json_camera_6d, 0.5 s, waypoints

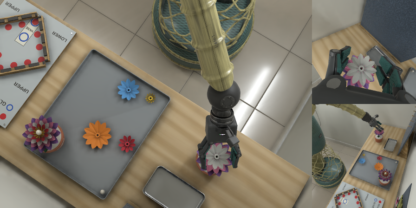R 184 165 1176, 3 83 55, -100 3 0, 79. Camera 1382, 0 -21 -98
{"arm": {"position": [0.184, 0.165, 1.176], "rotation": [0.022, 0.553, -0.833, -0.999, 0.035, -0.004], "gripper": 0.079}}

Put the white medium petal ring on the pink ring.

{"arm": {"position": [0.182, 0.165, 1.174], "rotation": [-0.052, 0.560, -0.827, -0.994, 0.055, 0.100], "gripper": 0.079}}
